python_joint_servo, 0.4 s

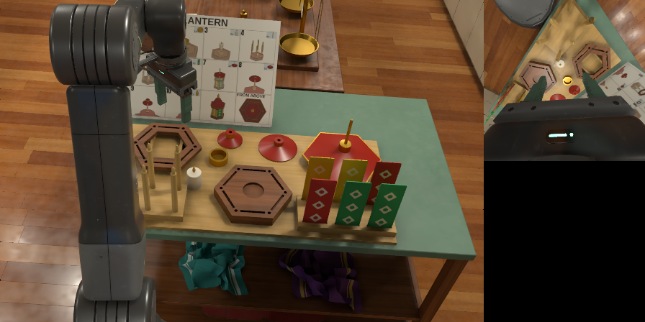R joints -33 26 80 -1 73 48, 500 203 275, 1 -2 -100, 25 97 -1, 72. Torso joints 441. Base. Camera -237 -355 1039, 63 32 -71, 51 -86 6
arm.servo_j([-0.576, 0.462, 1.400, -0.022, 1.278, 0.840])
arm.gripper.move(0.072)
torso.move(0.441)
base.move(0.000, 0.000, 0.000)

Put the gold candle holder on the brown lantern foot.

arm.servo_j([-0.507, 0.630, 1.370, -0.049, 1.135, 1.101])
